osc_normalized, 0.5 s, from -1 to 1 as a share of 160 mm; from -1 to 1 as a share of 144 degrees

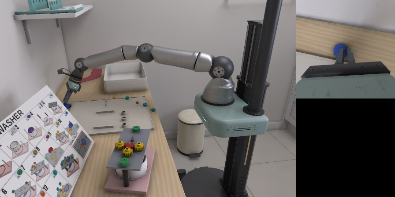R 837 -206 833, 49 15 -86, 29 -96 0, 11. Base. Camera 489 995 1372, -9 -90 -42, -99 11 -3

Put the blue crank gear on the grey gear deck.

[-0.045, 0.070, 0.346, 0.000, 0.000, -0.009, 1.00, 0.000, 0.000, 0.000]
